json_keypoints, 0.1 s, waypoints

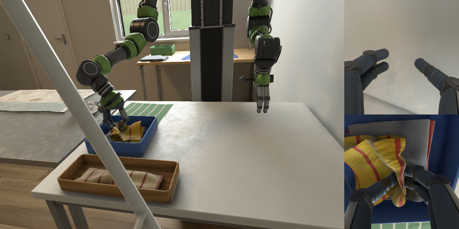R 516 -350 57, 0 0 -100, 1 -100 0, 0, tips 0 -11 145, 12 6 146, -12 7 146. L 362 210 82, 30 0 -95, -95 0 -30, 41, tips 0 30 145, 12 -28 147, -12 -28 146. Base. Camera 1213 40 451, -88 -21 -42, -19 98 -7
{"right": {"points": [516.4, -350.5, 176.8, 516.0, -340.3, 56.8, 516.3, -360.3, 56.8], "thumb": [0.0, -10.6, 144.6], "index": [11.5, 5.9, 145.8], "middle": [-11.5, 6.7, 146.4]}, "left": {"points": [325.3, 209.2, 196.7, 332.7, 209.6, 73.2, 390.5, 209.7, 91.5], "thumb": [0.0, 29.6, 145.3], "index": [11.5, -28.2, 146.8], "middle": [-11.5, -28.0, 146.4]}, "base": [0.0, 0.0, 0.000]}

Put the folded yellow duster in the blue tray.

{"right": {"points": [516.8, -371.1, 176.5, 516.8, -343.2, 59.4, 517.1, -362.9, 56.4], "thumb": [0.0, 13.8, 131.1], "index": [11.5, -11.7, 136.4], "middle": [-11.5, -13.0, 135.9]}, "left": {"points": [325.9, 209.7, 196.2, 333.4, 210.0, 72.7, 391.1, 210.2, 91.0], "thumb": [0.0, 30.4, 145.1], "index": [11.5, -28.1, 146.9], "middle": [-11.5, -27.9, 146.3]}, "base": [-0.2, 0.0, 0.000]}
